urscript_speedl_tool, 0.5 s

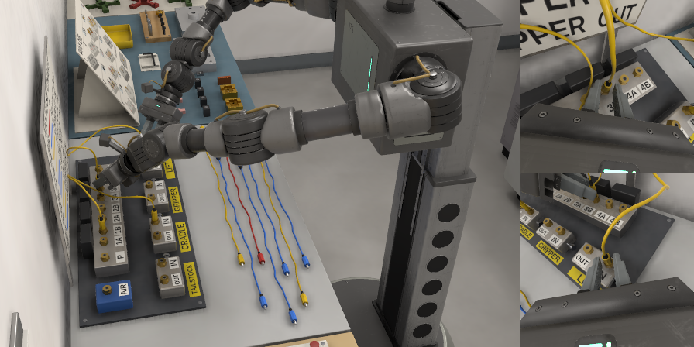R -300 1064 1581, -40 65 -64, -85 0 53, 21. L -389 1063 1412, -67 66 34, 46 0 89, 21. Base. Camera 1135, 1 59 81, 100 -1 0

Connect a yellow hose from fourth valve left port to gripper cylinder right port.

speedl(in_tool([0.083, -0.001, -0.114, 0.00, -0.13, -0.06]), a=5) # right
rq_move(206) # right
speedl(in_tool([0.086, -0.005, -0.169, -0.02, -0.17, 0.11]), a=5) # left
rq_move(205) # left
set_base([0.000, 0.000, 0.000])
